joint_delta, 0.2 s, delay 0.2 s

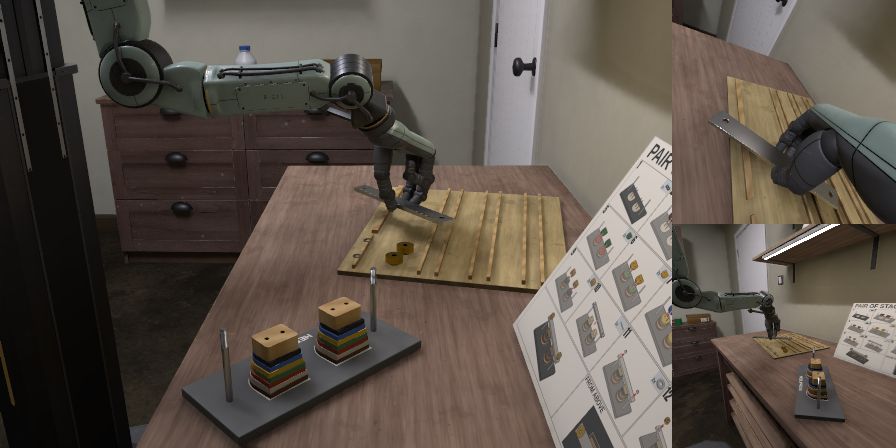R joints -15 2 91 23 -63 -40, 526 211 66, 0 0 -100, 64 77 0, 22, tips 19 35 148, 30 77 150, 8 77 150, -14 51 68. Torso joints 826. Base. Camera 737 -924 452, -27 90 -35, 96 28 -2

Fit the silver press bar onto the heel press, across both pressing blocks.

R597439611462475580485t502522493i499489497m500489496r500500500 B500500500
